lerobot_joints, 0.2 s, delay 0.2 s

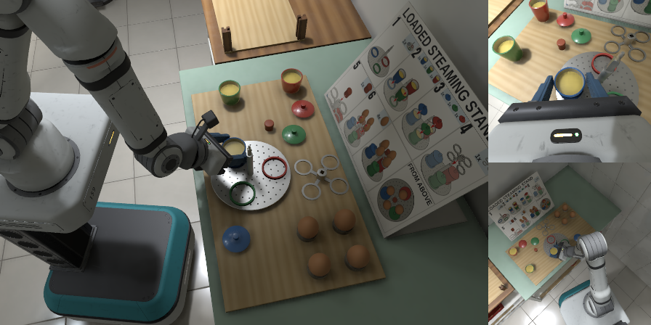R joints 7 28 144 122 44 9, 487 82 63, 53 53 -66, 71 -71 0, 64. Torso joints 489. Camera 581 -386 770, -8 52 -85, 100 9 -4
{"j1.pos": 6.7, "j2.pos": 28.5, "j3.pos": 143.9, "j4.pos": 122.4, "j5.pos": 44.3, "j6.pos": 8.7, "grip.pos": 59, "t1.pos": 488.5}

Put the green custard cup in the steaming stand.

{"j1.pos": 5.8, "j2.pos": 17.3, "j3.pos": 143.5, "j4.pos": 108.8, "j5.pos": 39.6, "j6.pos": 24.6, "grip.pos": 59, "t1.pos": 488.5}
